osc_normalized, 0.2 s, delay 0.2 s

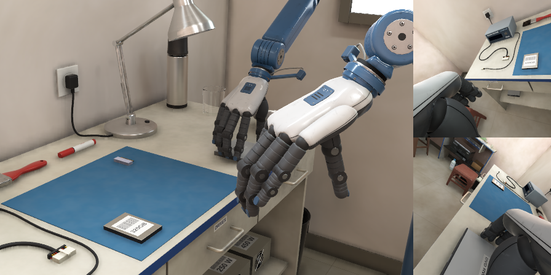R 373 -296 25, 0 0 -100, 75 66 0, 125, tips 22 -7 177, 30 137 180, 6 141 178, -18 142 173, -40 142 149. L 507 330 197, 0 0 -100, -100 0 0, 136, tips 21 15 175, 30 -148 177, 6 -149 178, -18 -150 173, -40 -147 146. Camera 830 1014 562, -23 -91 -35, -97 24 3

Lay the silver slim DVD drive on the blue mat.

[0.000, 0.000, 0.000, 0.000, 0.000, 0.000, -0.67, 0.000, -0.007, 0.000, 0.000, -0.018, 0.003, 0.000, -0.010, 0.000, 0.000, -0.008, 0.000, 0.003, -0.020, 0.009, 0.000, 0.000, 0.000, 0.000, 0.000, 0.000, -1.00, 0.000, 0.000, 0.000, 0.000, 0.000, 0.000, 0.000, 0.000, 0.000, 0.000, 0.000, 0.000, 0.000, 0.000, 0.000]
